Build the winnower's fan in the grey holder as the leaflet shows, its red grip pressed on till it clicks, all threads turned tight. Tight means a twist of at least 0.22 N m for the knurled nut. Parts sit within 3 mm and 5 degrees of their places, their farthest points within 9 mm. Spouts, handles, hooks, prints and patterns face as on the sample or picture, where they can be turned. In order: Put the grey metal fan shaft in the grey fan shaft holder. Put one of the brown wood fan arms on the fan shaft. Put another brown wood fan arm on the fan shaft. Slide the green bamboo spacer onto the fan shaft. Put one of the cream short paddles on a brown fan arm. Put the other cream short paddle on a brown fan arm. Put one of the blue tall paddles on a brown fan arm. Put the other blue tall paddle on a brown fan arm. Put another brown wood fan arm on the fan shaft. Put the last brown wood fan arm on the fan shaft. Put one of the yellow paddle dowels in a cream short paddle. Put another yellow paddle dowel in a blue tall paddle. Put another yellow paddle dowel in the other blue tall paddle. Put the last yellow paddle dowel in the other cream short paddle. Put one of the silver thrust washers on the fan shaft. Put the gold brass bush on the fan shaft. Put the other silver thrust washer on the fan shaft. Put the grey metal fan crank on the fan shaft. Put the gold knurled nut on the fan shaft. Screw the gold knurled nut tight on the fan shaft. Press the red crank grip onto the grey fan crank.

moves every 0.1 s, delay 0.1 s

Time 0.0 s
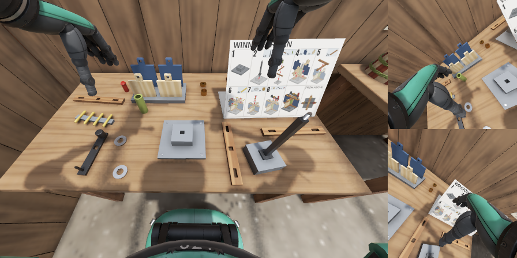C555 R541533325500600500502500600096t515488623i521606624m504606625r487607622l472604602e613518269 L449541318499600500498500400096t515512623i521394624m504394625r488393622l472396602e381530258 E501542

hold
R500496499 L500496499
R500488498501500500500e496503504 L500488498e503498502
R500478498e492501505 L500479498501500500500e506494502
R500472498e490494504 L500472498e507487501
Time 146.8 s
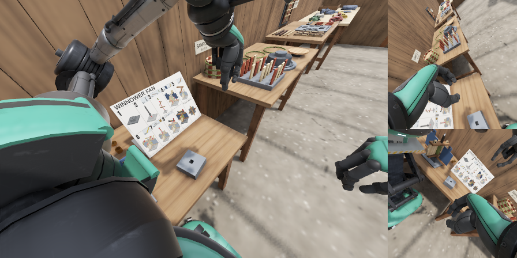C545 R583572270500600500418500557011t515534624i524560625m507560625r490540566l479539560e609553182 L527540330502600502445502417030t515475625i524431625m507431625r490460566l479461560e439525337 E547541

hold
hold
hold
hold
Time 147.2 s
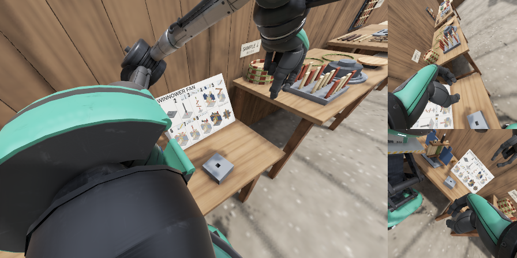C544 R590573251500600500432500573011t515534624i524560625m507560625r490540566l479539560e596553160 L548541322502600501428502430030t515475625i524431625m507431625r490460566l479461560e464525348 E560541

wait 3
Lt500504500i499495501m499503498
Lt500514501i497484502m499515488
Lt500526501i496472501m499522472
Lt500530498i495471497m500520457
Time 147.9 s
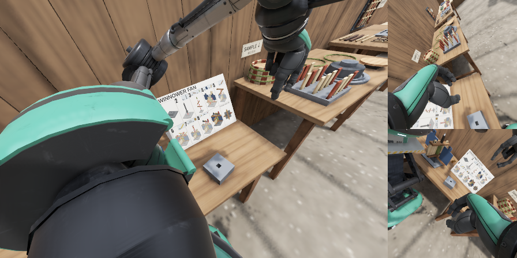C544 R590573251500600500432500573011t515534624i524560625m507560625r490540566l479539560e596553159 L548541322502600501428502431035t515480625i523424627m506437621r490460566l479461560e464525348 E560541

Lt501523497i494481496
Lm501503483
Lt500505499m500501494
Lm500499496
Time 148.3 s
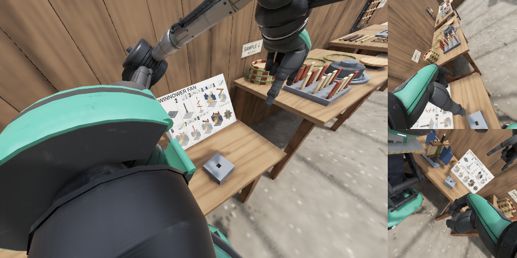C544 R590573251500600500432500573011t515534624i524560625m507560625r490540566l479539560e596553159 L548541322502600501428502431070t515511623i516396624m506457579r490460566l479461560e464525348 E560541

Lt500493502i500502501m500499497
L497501503t500495501i500504501
L492502506500499500500t500495501i500504501
L482501511499498499500t500495500i500506501
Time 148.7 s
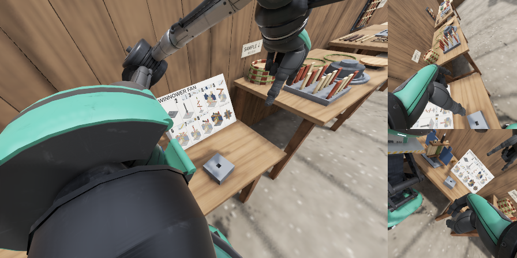C544 R590573251500600500432500573011t515534624i524560625m507560625r490540566l479539560e596553159 L548541322502600501428502431066t515508624i516397625m506456575r490460566l479461560e464525348 E560541

L472499515499497499500t500495500i500507500
L460494518499497499500t500495500
L453490519499496499500t500495500i500505500
L449488520498495499500t499495500i499506500
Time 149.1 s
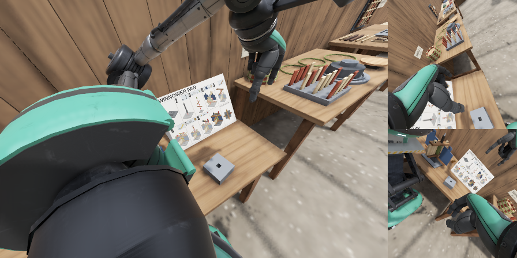C544 R590573251500600500432500573011t515534624i524560625m507560625r490540566l479539560e596553159 L538541327503600500431502428056t515502624i516405625m506456575r490460566l479461560e449527345 E560541

L448489521498495499500t499495500i499507500
L448491522498494498500t500495500i500506500e447514464
L449492523498494498500t500495500i500506500e455517463
L449494524498494499500t500496500i500506500e463519464
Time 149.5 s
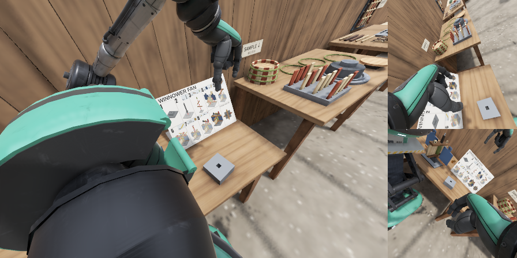C544 R590573251500600500432500573011t515534624i524560625m507560625r490540566l479539560e596554159 L517536336506600498436503423046t515496624i515413625m506456575r490460566l479461560e426531332 E560541

L449496526498494499500t500496500i500506500
L450498527498494498500t500496500i500505500
L450500527498493498500t500496500i500505500
L451502528499493498500t500496500i500505500e484518470
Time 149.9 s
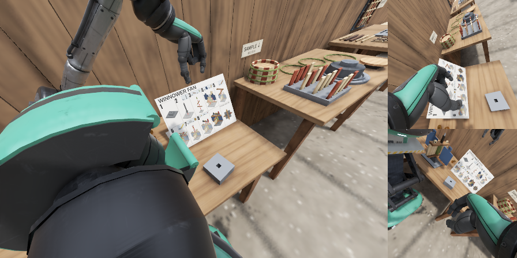C544 R590573251500600500432500573011t515534624i524560625m507560625r490540566l479539560e596553159 L496535346509599496443502418037t515490624i515420625m506456575r490460566l479461560e412539316 E560541

L452504529499493498500t500496500i500505500
L453507531498493498500t500496500i500505500
L454510532498493498500t500496500i500505500
L456512533499493498500t500496500i500505500e495509483
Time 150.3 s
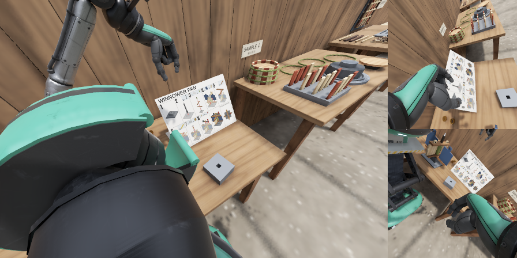C543 R591573251500600500432500573011t515534624i524560625m507560625r490540566l479539560e596554159 L477537358514599494452502413030t515486624i515426625m506456574r490460566l479461560e406545304 E560541

L457514534499493498500t500495500i500505500e497508488
L459517535499493498500t500495500i500505500e499509492
L461521535499493498500t500495500i500505500
L465523536499493497500t500495500i500505500
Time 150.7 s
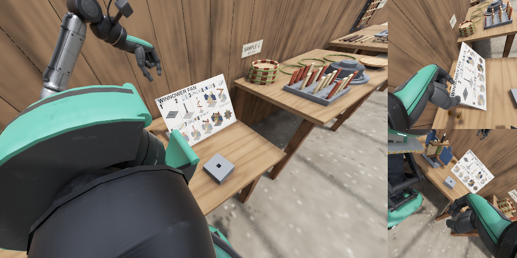C543 R591573251500600500432500573011t515534624i524560625m507560625r490540566l479539560e596554159 L459542371518598494460501408021t515480624i515432625m506457574r490460566l479461560e405549299 E560541

L467527537499493497500t500495500i500505500
L471530538499493498500t500495500i500505500
L475533538500493498500t500495500i500505500e504506507
L480536537500493498500t500495500i500505500e506508511
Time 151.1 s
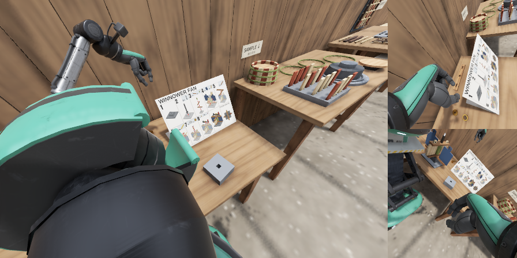C543 R591574251500600500432500573011t515534624i524560625m507560625r490540566l479539560e596554159 L445554386522597493469501405012t515474625i516438626m506456574r490460566l479461560e405550299 E560541

L485538537500493497500t500495500i501505500
L491540536500493497500t500495500i501506500
L495543535500493497500t500495500i501505500
L501545533500493498500t500495500i500505500
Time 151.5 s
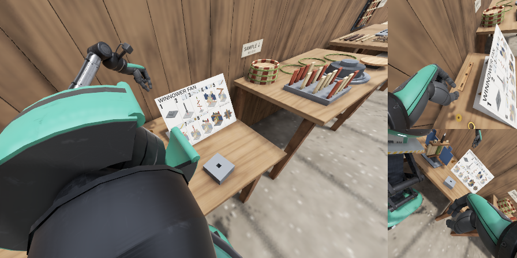C544 R590573251500600500432500573011t515534624i524560625m507560625r490540566l479539560e596553159 L438569401527596494478500402003t515468625i516444626m506456574r490460566l479461560e407552303 E560541

L506546531500493498500t500495500
L512546529501493497500t500495500e512510516
L516546528501494497500t500495500i500501500e514511517
L520546526501494498500t500495500e515510518
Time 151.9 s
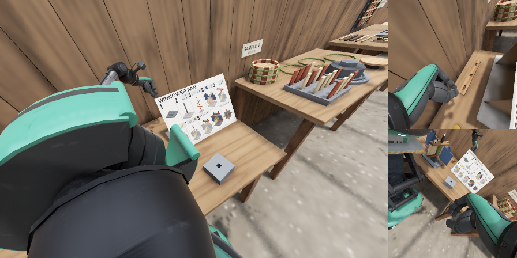C544 R590573251500600500432500573011t515534624i524560625m507560625r490540566l479539560e596553159 L439588414531595496487500401000t515463625i517450625m506456574r490460566l479461560e411555310 E560541

L522546524500494498500t501495498i501505498m500500498r500500499l500500499
L525544522500494497500t501490496i502511496m500500497r500500497l500500497
L526543521501495497500t500496498i501505498m500500497
L523538519501495498500m500500497r500500497l501500497
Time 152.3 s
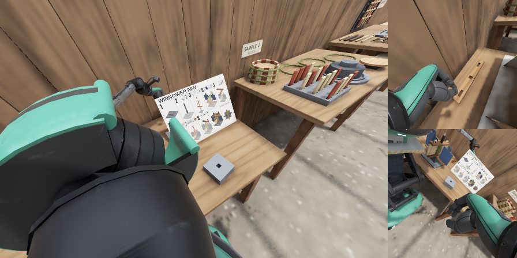C544 R590573251500600500432500573011t515534624i524560625m507560625r490540566l479539560e596554159 L447608423535594498495499400000t515460624i517450625m506456573r490460564l479461559e418558317 E560541

L518532517501496499500m500500497r500499498l500500498
L511521513501497499500m500500497r500499498l500499498
L504512509t501497499
L500505505i501504499
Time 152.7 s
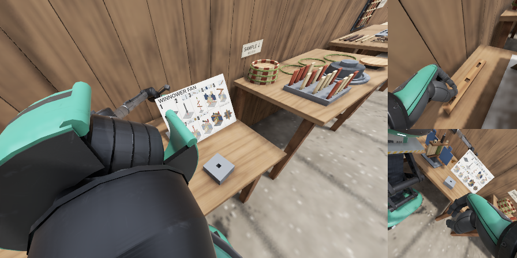C544 R590573251500600500432500573011t515534624i524560625m507560625r490540566l479539560e596553159 L454622430537593500500500400000t515460624i517449625m506456569r490459561l479460555e425560324 E560541

hold
L500500501
hold
hold
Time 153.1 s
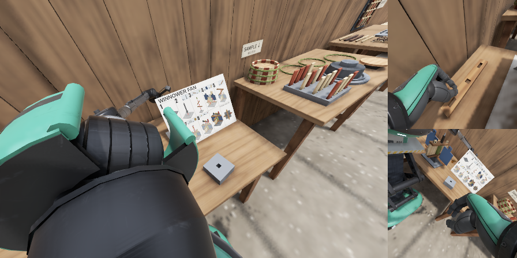C544 R590573251500600500432500573011t515534624i524560625m507560625r490540566l479539560e596554159 L454624431537593500501500400000t515461624i517449625m506456568r490459561l478460555e427560326 E560541

L500499500
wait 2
L500504500
L501510500
L501517499i500503499
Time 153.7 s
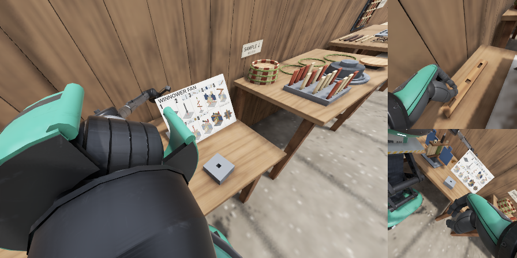C544 R590573251500600500432500573011t515534624i524560625m507560625r490540566l479539560e596554159 L454624431537593501501500400000t515461624i517449625m506456568r490459561l478460555e427560326 E560541

L501520499
L501518500
L501513500
L500509500
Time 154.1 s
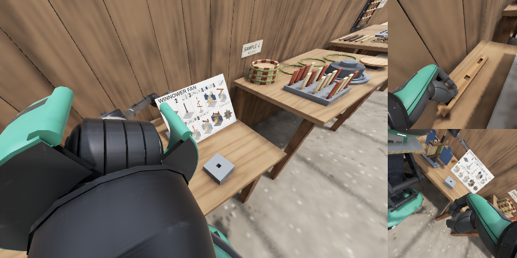C544 R590573251500600500432500573011t515534624i524560625m507560625r490540566l479539560e596554159 L455631431537593500501500400000t515461624i517449625m506456568r490459561l478460555e430563326 E560541

L499507499
L498505499
L497503498
L494502497
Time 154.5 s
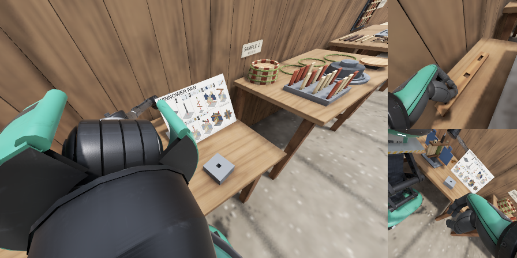C544 R590573251500600500432500573011t515534624i524560625m507560625r490540566l479539560e596554159 L455635431537593500501500400000t515461624i517449625m506456568r490459561l478460555e431565327 E560541

L490502495
L488502493499500500500t500490496i502511496m500500501
L487501492t502473486i506527485m501500500
L487501493t503468481i507533479m500500497r500499498l500499498
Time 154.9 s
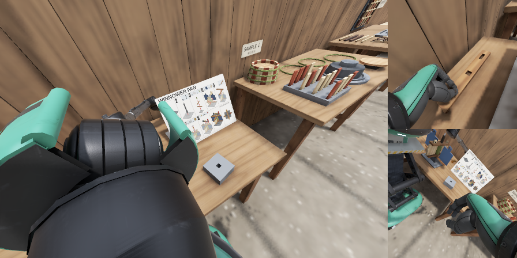C543 R590573251500600500432500573011t515534624i524560625m507560625r490540566l479539560e596554159 L452635429537593500501500400000t516460624i517449625m506456568r490459561l478460555e430565325 E560541

L487501493t502477488i505524486m500500497r500499497
L487501493t504476487i506526485m500500497l500499498
L487500493t507462475i510539471m500500497r500499497l500499498
L487500493t507460474i510541469m500499498
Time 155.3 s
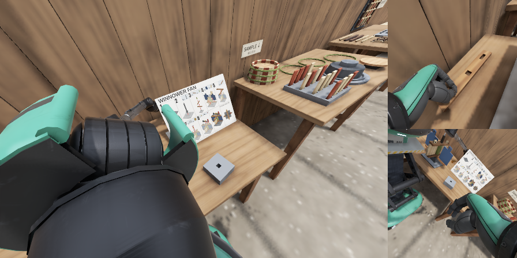C543 R590573251500600500432500573011t515534624i524560625m507560625r490540566l479539560e596554159 L446635426537593500501500400000t515458622i517450625m506456565r490458558l478459553e427566322 E560541

L487500493m500499498
L487500493m500499499r499499499l500500499
L488499494t510463476i510542469
L488500493
